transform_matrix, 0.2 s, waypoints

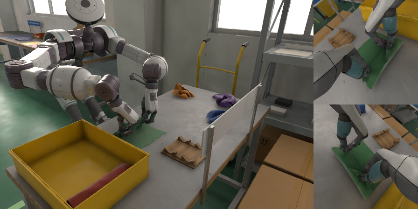R 822 -335 899, -38 0 -93, 82 47 -33, 0, tips 22 48 155, 30 66 155, 5 59 154. L 824 -194 899, -37 0 -93, -83 44 33, 0, tips 20 -49 154, 29 -60 154, 6 -62 154. Base. Camera 1516 -961 1465, -56 71 -42, 78 62 1
right matrix: -0.434 0.818 -0.377 0.822 0.884 0.467 -0.003 -0.335 0.173 -0.335 -0.926 0.899; gripper: 0.000; thumb: 0.022 0.048 0.155; index: 0.030 0.066 0.155; middle: 0.005 0.059 0.154
left matrix: -0.409 -0.834 -0.371 0.824 -0.898 0.439 0.001 -0.194 0.162 0.334 -0.929 0.899; gripper: 0.000; thumb: 0.020 -0.049 0.154; index: 0.029 -0.060 0.154; middle: 0.006 -0.062 0.154
base: 0.000 0.000 0.000

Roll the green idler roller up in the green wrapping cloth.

right matrix: -0.437 0.822 -0.365 0.833 0.883 0.469 0.000 -0.335 0.171 -0.323 -0.931 0.892; thumb: 0.025 0.083 0.140; index: 0.029 0.045 0.145; middle: 0.007 0.051 0.149
left matrix: -0.408 -0.835 -0.368 0.835 -0.899 0.439 0.001 -0.194 0.160 0.331 -0.930 0.892; thumb: 0.025 -0.082 0.140; index: 0.029 -0.041 0.145; middle: 0.007 -0.052 0.149
